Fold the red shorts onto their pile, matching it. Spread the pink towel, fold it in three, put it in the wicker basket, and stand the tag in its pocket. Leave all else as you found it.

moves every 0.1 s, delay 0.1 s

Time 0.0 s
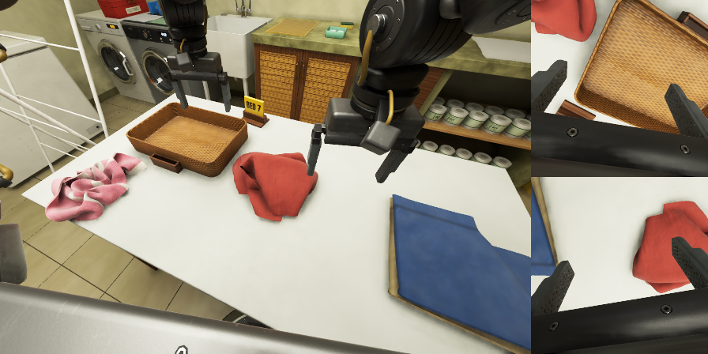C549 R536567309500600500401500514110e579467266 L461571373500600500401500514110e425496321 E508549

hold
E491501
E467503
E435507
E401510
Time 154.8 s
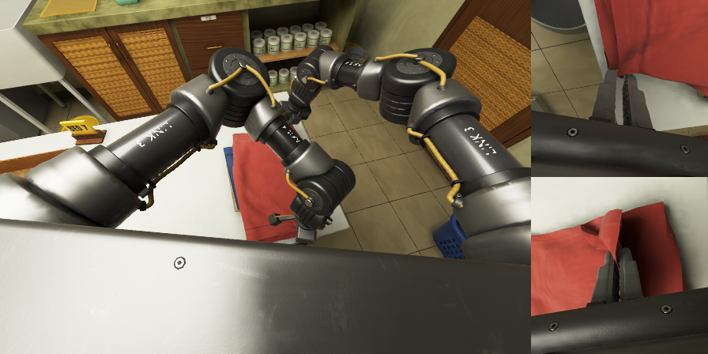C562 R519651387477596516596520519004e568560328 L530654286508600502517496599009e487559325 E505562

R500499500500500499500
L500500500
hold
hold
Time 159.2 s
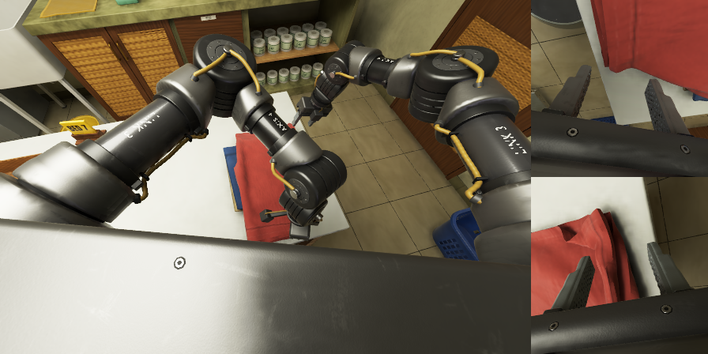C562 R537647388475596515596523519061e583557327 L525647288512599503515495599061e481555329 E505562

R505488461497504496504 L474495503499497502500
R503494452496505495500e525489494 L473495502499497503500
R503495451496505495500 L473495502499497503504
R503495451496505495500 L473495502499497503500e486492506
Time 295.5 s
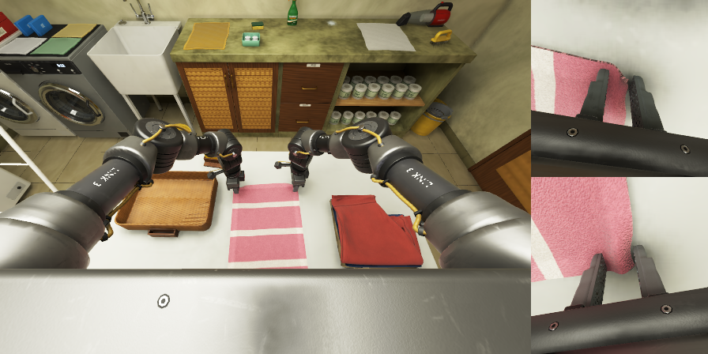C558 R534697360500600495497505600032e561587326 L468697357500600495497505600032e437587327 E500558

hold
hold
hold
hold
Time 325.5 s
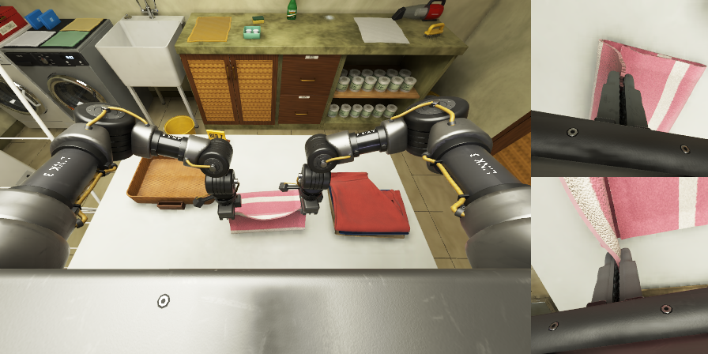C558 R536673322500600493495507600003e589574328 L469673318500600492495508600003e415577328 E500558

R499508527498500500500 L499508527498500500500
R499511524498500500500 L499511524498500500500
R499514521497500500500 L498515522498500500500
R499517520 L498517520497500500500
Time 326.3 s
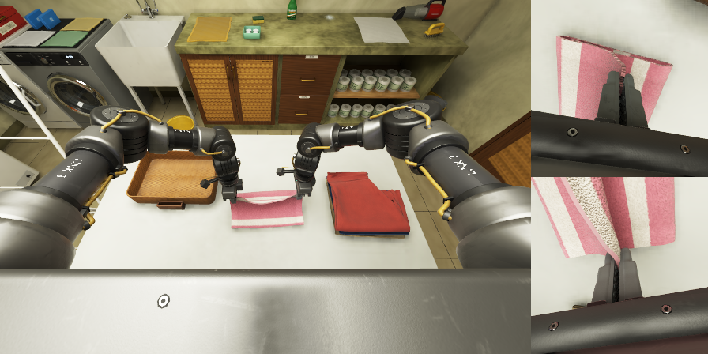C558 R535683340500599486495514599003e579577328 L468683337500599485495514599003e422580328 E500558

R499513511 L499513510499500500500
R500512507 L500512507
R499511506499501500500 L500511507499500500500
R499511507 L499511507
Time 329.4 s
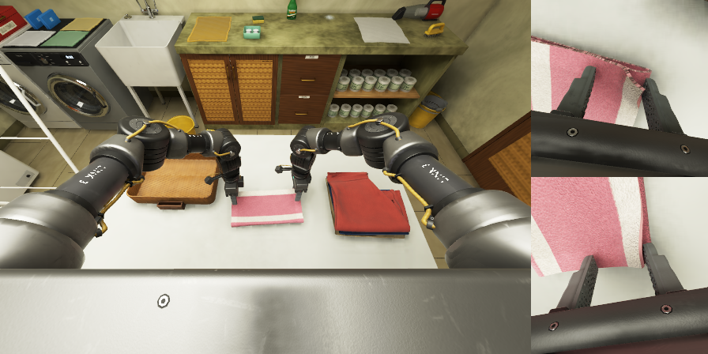C558 R534692348500599483495517598053e568584327 L468692344500598482495518598052e430586327 E500558

R500495507 L501495506
R500495507 L500495506
R500495506 L500495506
R500495506 L500495505
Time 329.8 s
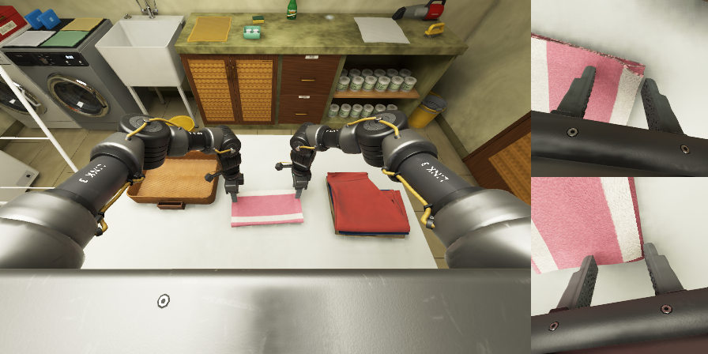C558 R534690351500599483495517598053e567583328 L468690346500598482495518598052e431584327 E500558

R500497504 L500497503
hold
hold
hold
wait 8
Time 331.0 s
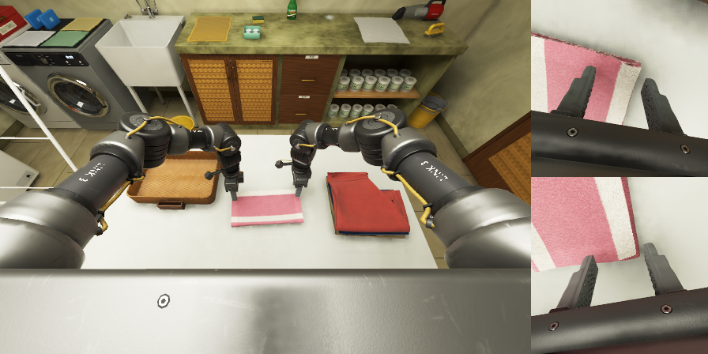C558 R534689352500599483495517598053e567582328 L468689347500598482495518598052e431584328 E500558

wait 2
R498503500 L502503500
R496506500 L505506501
R495509500 L506509500
R495509500 L506509500
R497507500 L504507500
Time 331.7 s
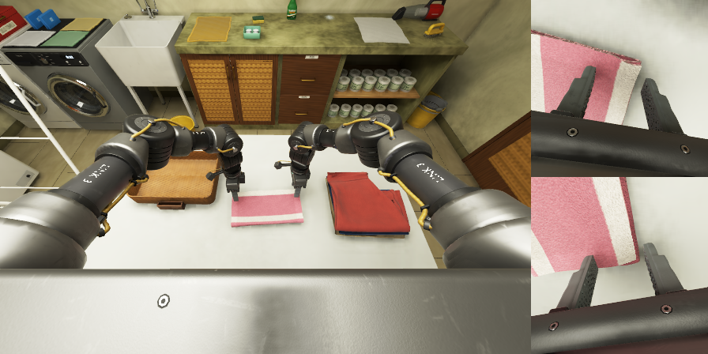C558 R533691352500599483495517598053e564584327 L469691348500598482495518598052e434585327 E500558

R499506500 L501505501
R500505500 L500505500
R499505500 L500505500
R499505500 L500505500
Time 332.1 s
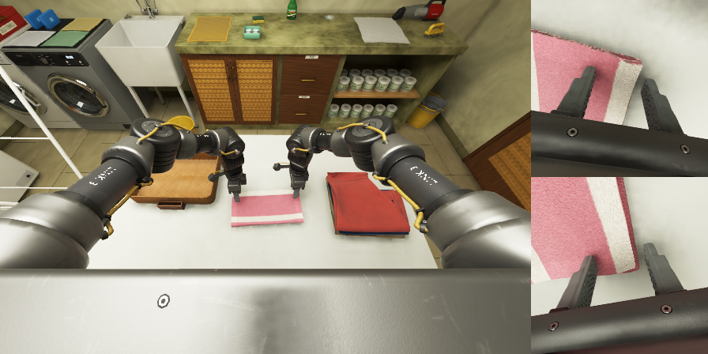C558 R532694352500599483495517598053e562586326 L470694348500598482495518598052e436587326 E500558

R500505499 L500505500
R500505500 L500505499
R500504500 L500505499
R500503500 L500503500
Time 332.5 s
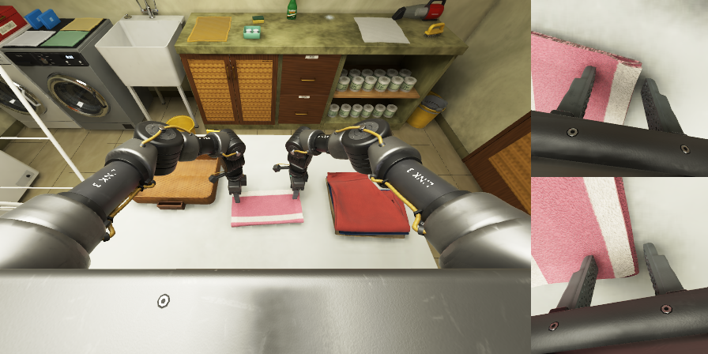C558 R532696352500599483495517598053e561587326 L470696348500598482495518598052e437589326 E500558

hold
hold
hold
R500501500500500499494 L500501500500500500494
hold
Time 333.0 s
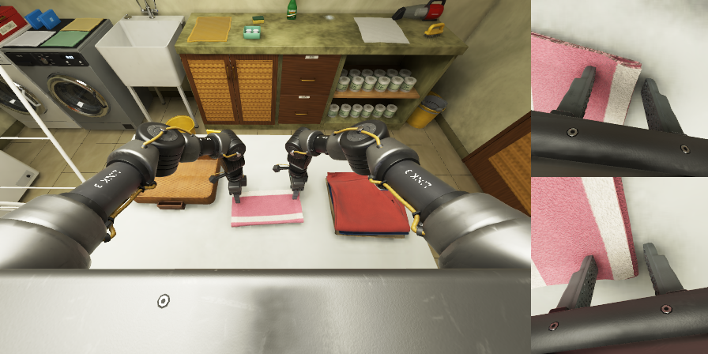C558 R532697352500599483495517598053e560588326 L470697348500598482495518598052e438589326 E500558

R500501500500500500500
hold
R500501500500500500494 L500501500500500500494
hold
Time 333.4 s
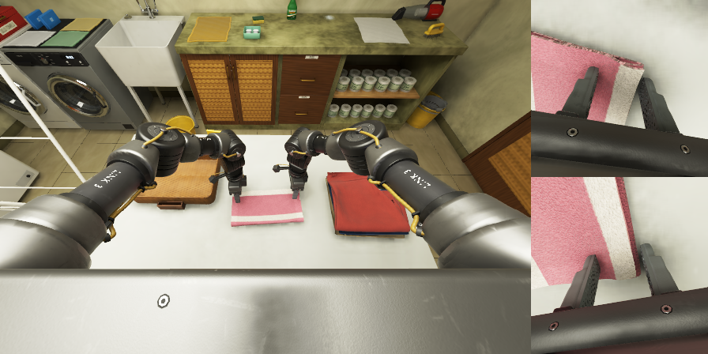C558 R532697352500598483495517598047e559588326 L470697348500598482495518598046e438589326 E500558

hold
hold
R500501500500500500494 L500501501501500500494
hold
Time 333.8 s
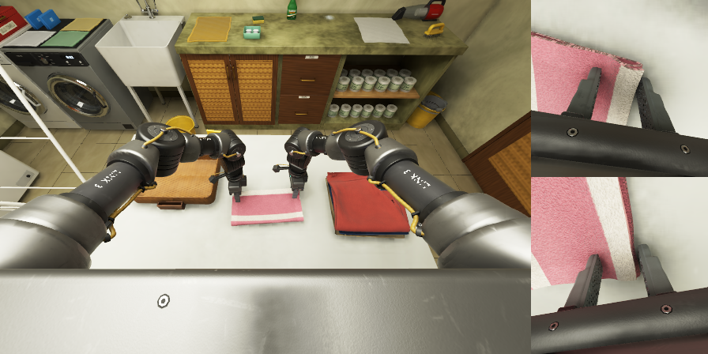C558 R532697352500598482495518598041e559588326 L470697348500598482495518598041e438589326 E500558

hold
L499501500
R500501500500500501493 L499501500500500500493
hold
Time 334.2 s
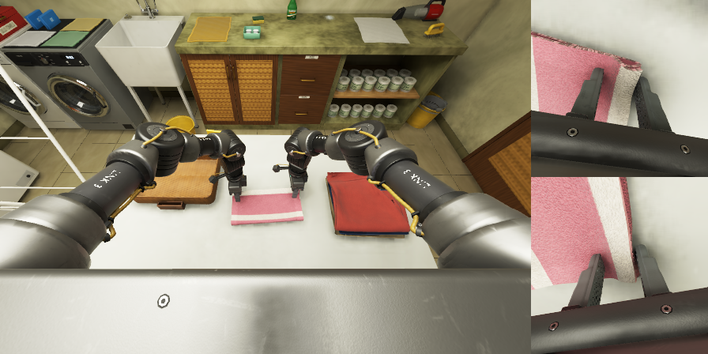C558 R532697352500598482495518598036e559588326 L470697348500598482495518598036e438589326 E500558

R500501501501500500500 L500501501
hold
R500501501500500500494 L500501501500500500494
hold
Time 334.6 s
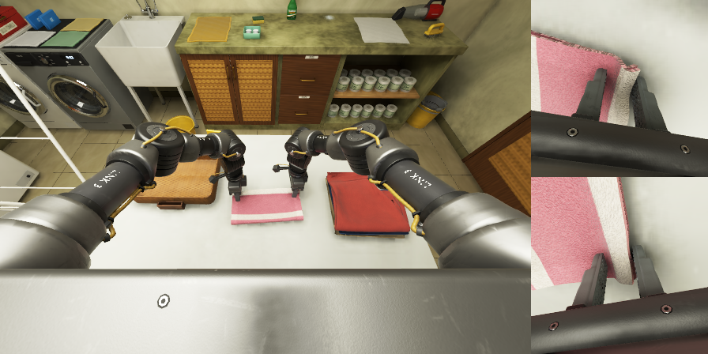C558 R532696352500598483495517598030e560588326 L470696348500598482495518598029e438589326 E500558

hold
hold
R500502500501500500493 L499502501501500500493
hold
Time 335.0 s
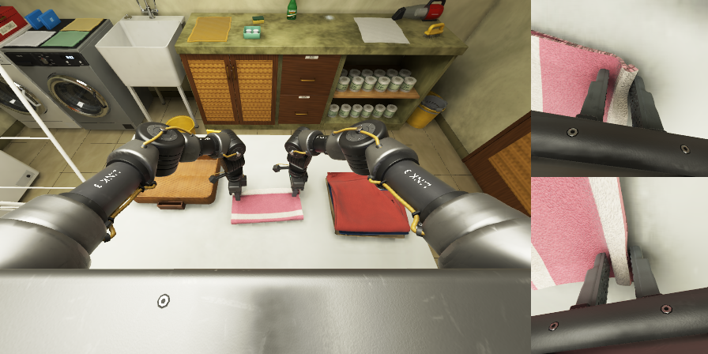C558 R532696352500598482495518598025e559588326 L470696348500598482495518598024e438589326 E500558

hold
hold
R501502501500500500494 L499502501500500501493
hold
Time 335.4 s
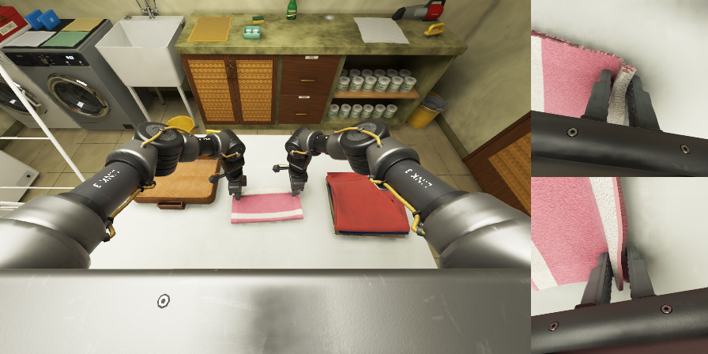C558 R532696352500599483495517598019e560588326 L470696348500598482495518598019e437589326 E500558

R501502501
L499502501
R501502501500500500494 L499502500500500500492
hold
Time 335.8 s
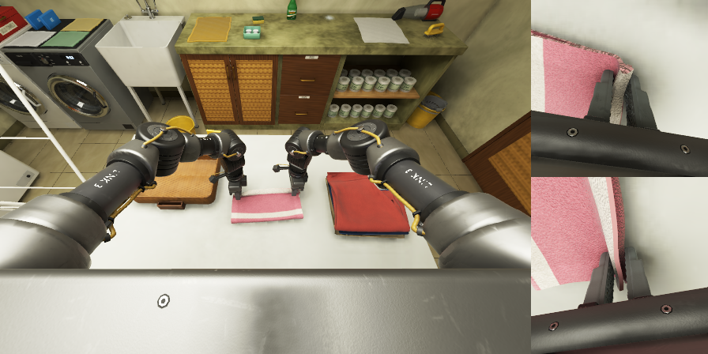C558 R532696352500598483495517598014e560588326 L470696348500598482495518598015e438589326 E500558

L499502501
hold
R501502500500500499495 L499502501501500500493
hold
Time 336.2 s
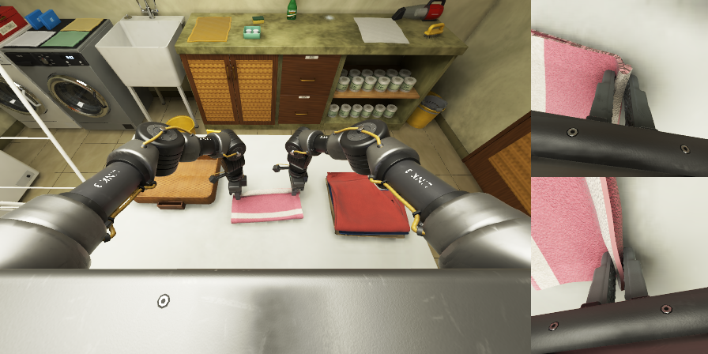C558 R532696352499598482495517598009e560588326 L470696348500598482495518598012e438589326 E500558

hold
hold
hold
hold
R501493496501501500500 L499493498
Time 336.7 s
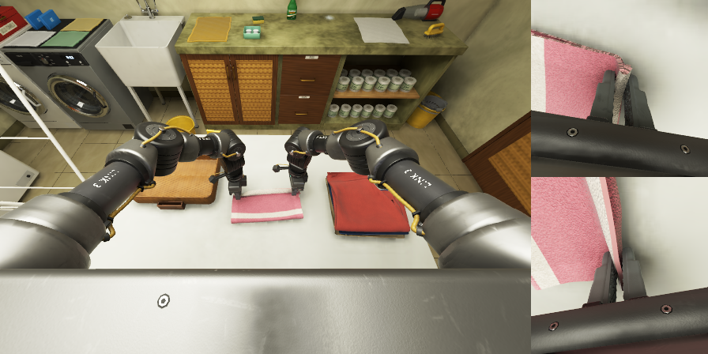C558 R532696352500598482495518598009e559588326 L470696348500598482495518598012e437589326 E500558

R501485491 L499485495502500500500
R501478489502501500500 L499479492
R500477487502501500500 L500478491502501500500e482482506
R500476487502501500500 L499476492
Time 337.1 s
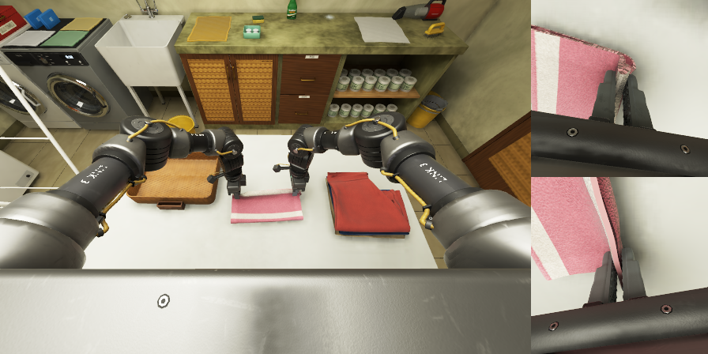C558 R532690348500599484496516599008e567584327 L470690345500599484495516599010e432585327 E500558

R500477487 L500476491502501500500
R500475489502500500500 L499475491
R500473490502500500500 L499474491502500500500
R500471491502500500500 L499472491502500500500
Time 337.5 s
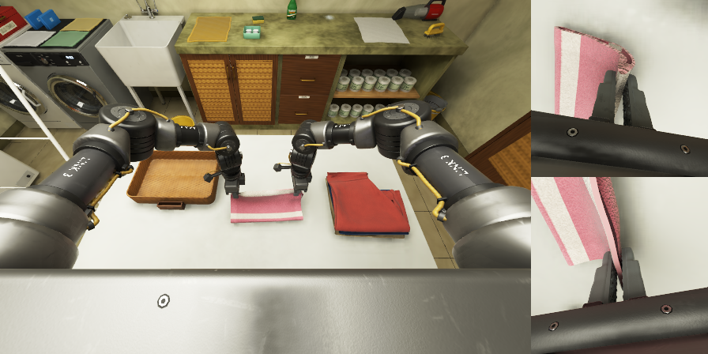C558 R532681344500599487496513599008e575577329 L470681342500599487496513599010e425579329 E500558

R500471490502500500500 L499471490502500500500
R500472490502500500500 L499471490502500500500
R500472490502500499500 L499472490503500501500
R500472491502500499500 L499472490
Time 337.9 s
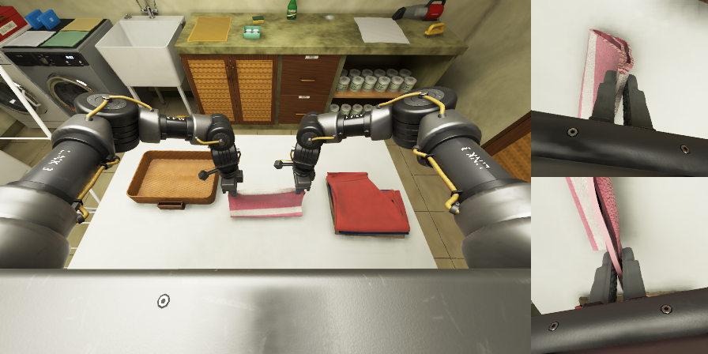C558 R532670340500600491496509599008e581570330 L470670338500600490496510599010e419572330 E500558

R500470491502500500500 L499471491502500500500
R500466493503500500500 L499466494503500500500e494471504
R500461496503500500500 L500461496503500500500e497460505
R500458497503500500500e505467502 L500458497503500501500e499458504
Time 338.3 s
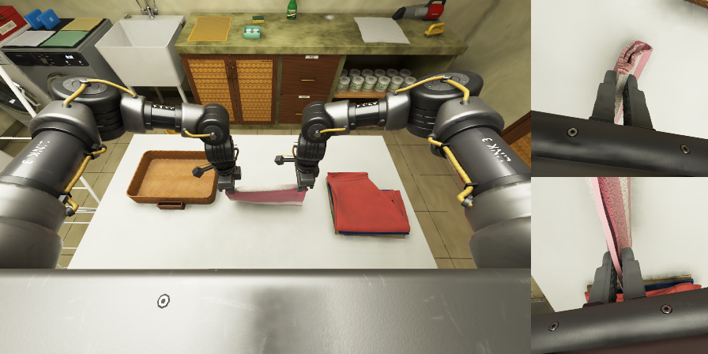C558 R532657337500600495496505600008e585562331 L470657335500600494496506600010e416564331 E500558

R500458497503500500500e502458502 L500457497503500500500e498457502
R500458497503500500500e501457500 L499457497503500500500e498455500
R499461497503500499500e501461499 L499461497503500500500e498461499
R500474499e500474499 L499475498
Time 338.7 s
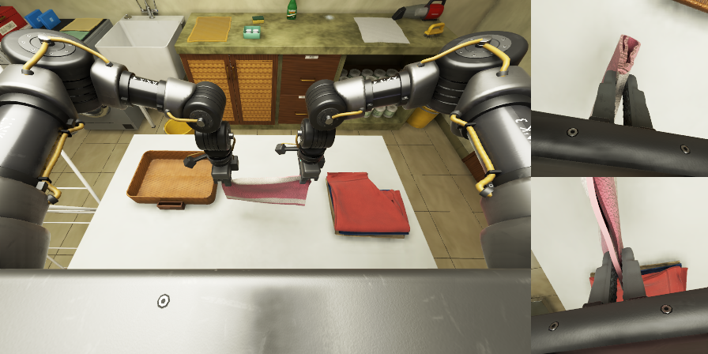C558 R532641336499600499496501600008e586548331 L469640334500600499496501600010e415547332 E500558

R500489500 L499489500
hold
hold
R501500500
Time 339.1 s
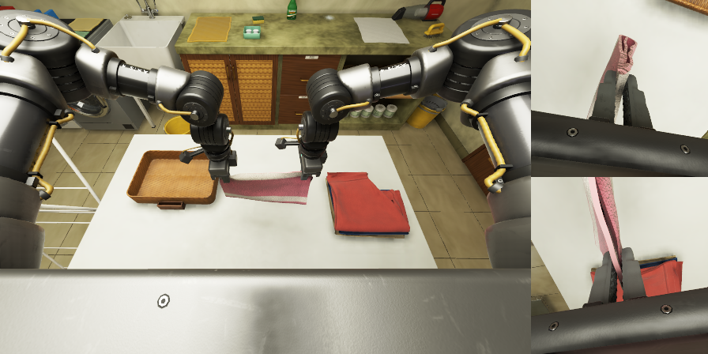C558 R532636336500600500496500600008e586541331 L469636334500600500496500600010e414541331 E500558

L500500499
hold
hold
hold
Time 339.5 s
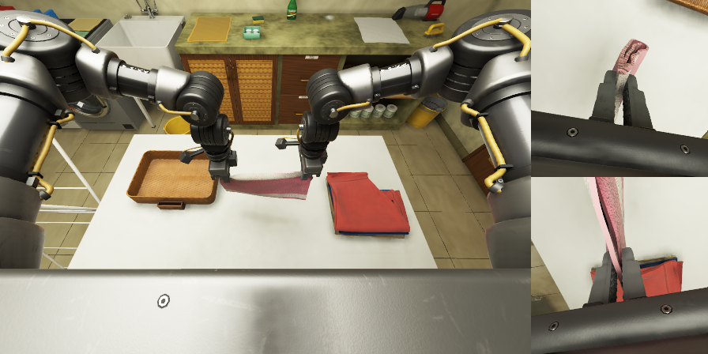C558 R532636336500600500496500600008e586541331 L469636334500600500496500600010e414541332 E500558

hold
hold
R500500500
hold
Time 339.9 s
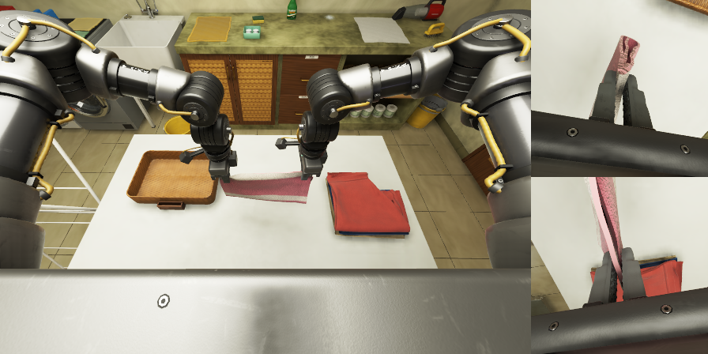C558 R532636336500600500496500600008e586541331 L469636334500600500496500600010e414541331 E500558

hold
hold
hold
hold
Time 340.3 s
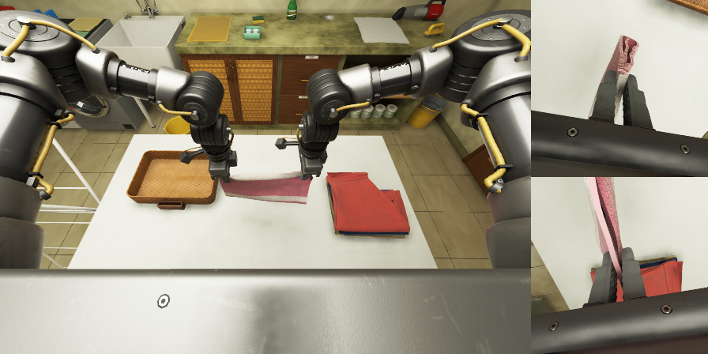C558 R532636336500600500496500600008e586541331 L469636334500600500496500600010e414541331 E500558

hold
hold
hold
hold
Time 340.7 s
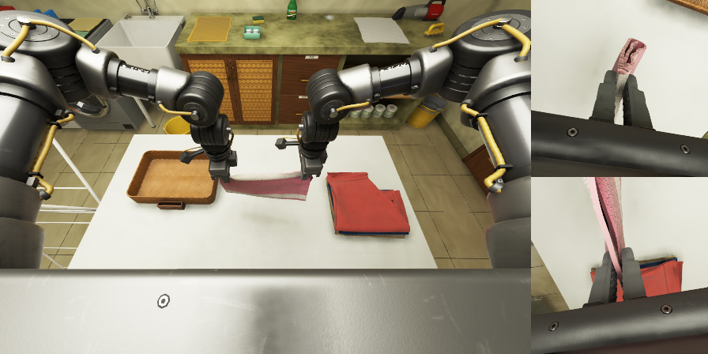C558 R532636336500600500496500600008e586541331 L469636334500600500496500600010e414541331 E500558

hold
hold
hold
hold
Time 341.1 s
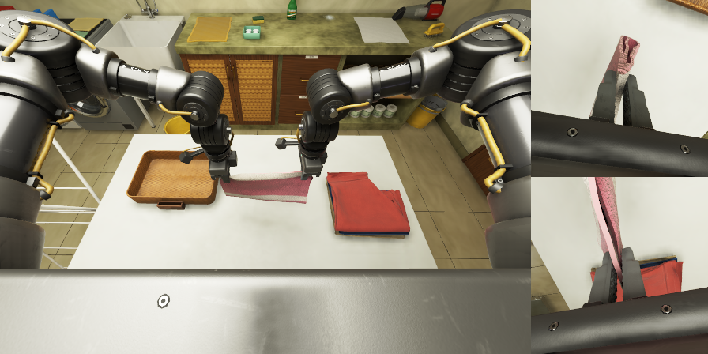C558 R532636336500600500496500600008e586541331 L469636334500600500496500600010e414541331 E500558

hold
hold
hold
hold
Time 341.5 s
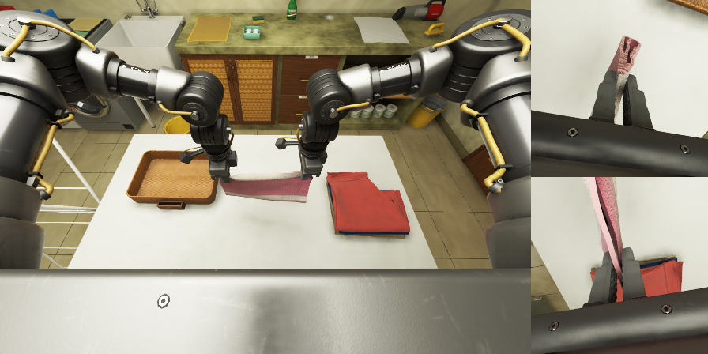C558 R532636336500600500496500600008e586541331 L469636334500600500496500600010e414541331 E500558

hold
hold
hold
hold
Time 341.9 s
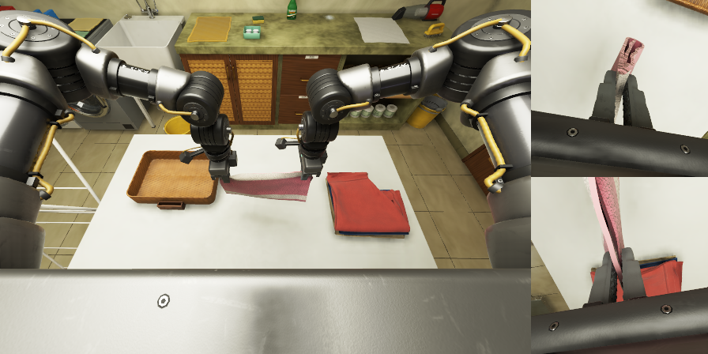C558 R532636336500600500496500600008e586541331 L469636334500600500496500600010e414541331 E500558

hold
hold
hold
hold
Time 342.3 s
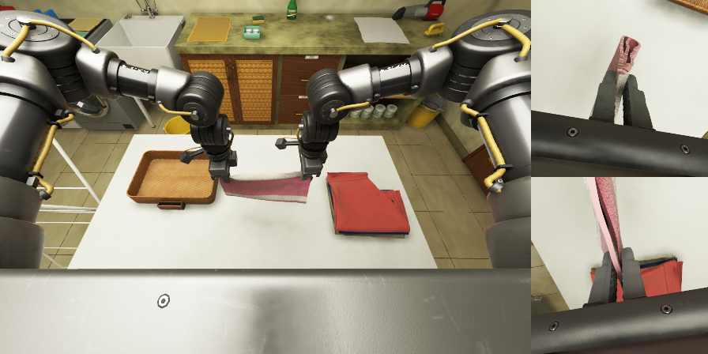C558 R532636336500600500496500600008e586541331 L469636334500600500496500600010e414541331 E500558

hold
hold
hold
hold
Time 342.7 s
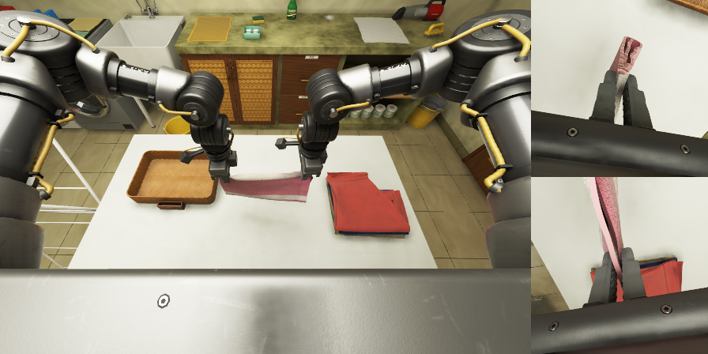C558 R532636336500600500496500600008e586541331 L469636334500600500496500600010e414541331 E500558

hold
hold
hold
hold
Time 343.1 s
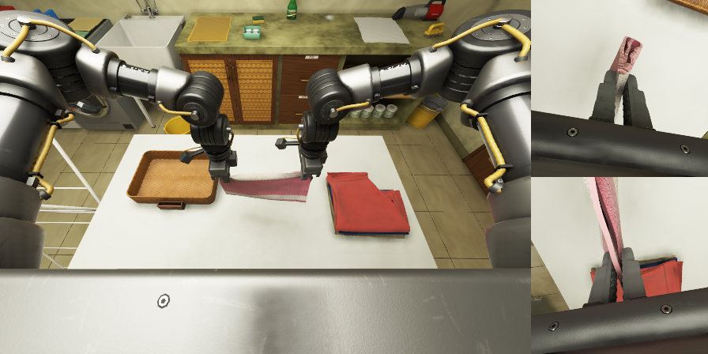C558 R532636336500600500496500600008e586541331 L469636334500600500496500600010e414541331 E500558

hold
B500500501
B500500506
B500500513
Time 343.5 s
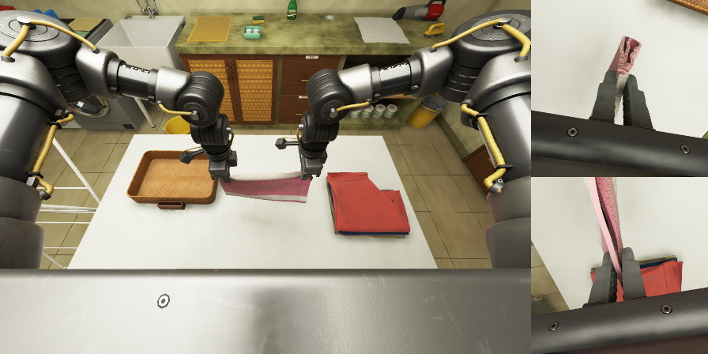C558 R532636336500600500496500600008e586541331 L469636334500600500496500600010e414541331 E500558

B500500521
B500500528
B500500536
B500500542
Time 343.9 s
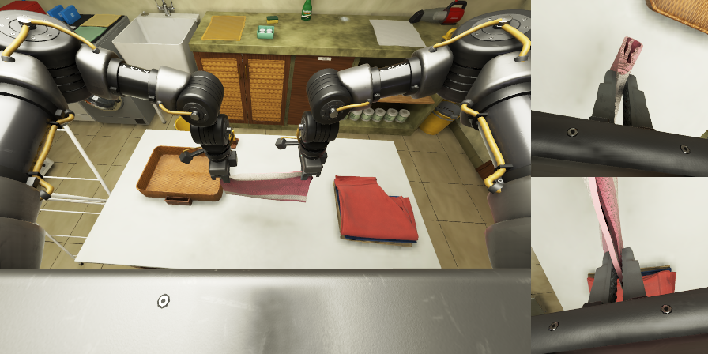C558 R532636336500600500497500600008e587541330 L469636334500600500496500600010e416541332 E500558

R499500500 B500500548
L499500499 B500500554
L498500499 B500500559
R499499499 B500500565
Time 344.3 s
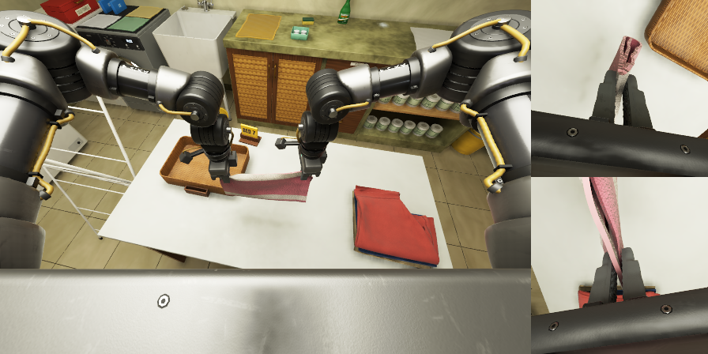C558 R531636336500600500497500600008e588542329 L469636334500600500496500600009e417541333 E500558

B500500570
B500500573
B500500577
B500500580
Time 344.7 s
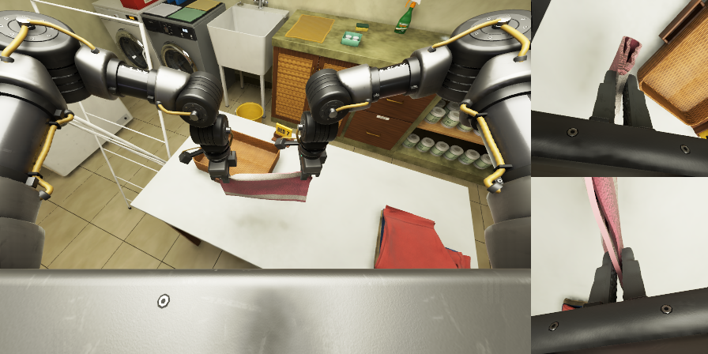C558 R531636336500600500497500600008e589541328 L469636334500600500496500600009e417542334 E500558

B500500582
B500500583
R499500500 B500500585
B500500584
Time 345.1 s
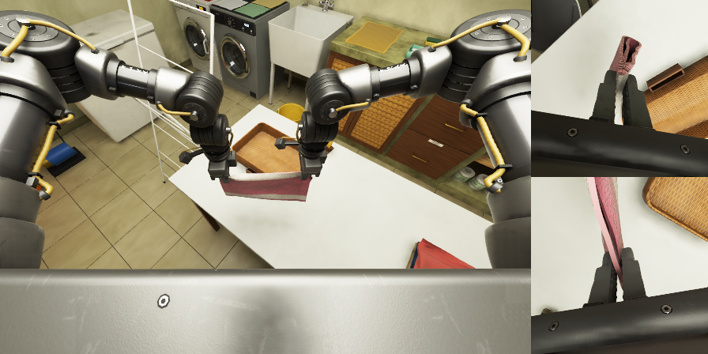C558 R531636336500600500497500600008e589541328 L469636334500600500496500600009e417542334 E500558

B500500585
B500500584
B500500582
R501499499 B500500580
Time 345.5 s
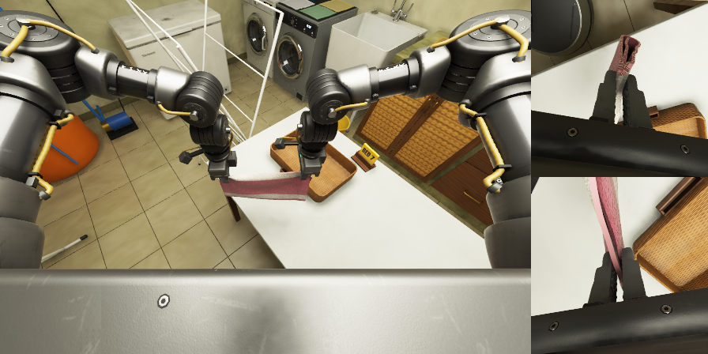C558 R531636336500600500497500600008e589542328 L469636334500600500496500600009e418542334 E500558

B500500576
B500500573
B500500568
B500500565
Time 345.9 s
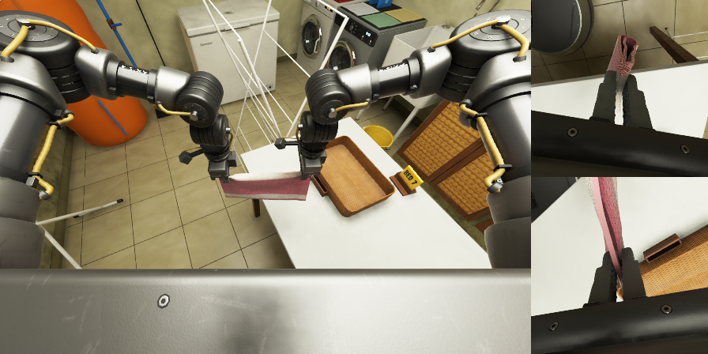C558 R531636336500600500497500600008e589541329 L469636334500600500496500600009e417542333 E500558

B500500560
B500500553
B500500547
L501499500 B500500540
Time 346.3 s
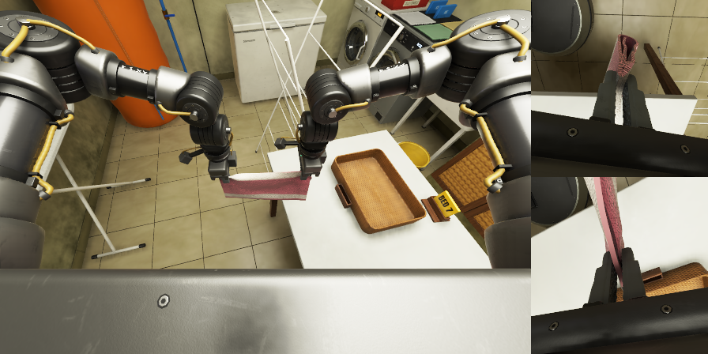C558 R531636336500600500497500600008e588541329 L469636334500600500496500600009e416542333 E500558

R502500499 B500500534
B500500527
B500500520
L501500500 B500500513
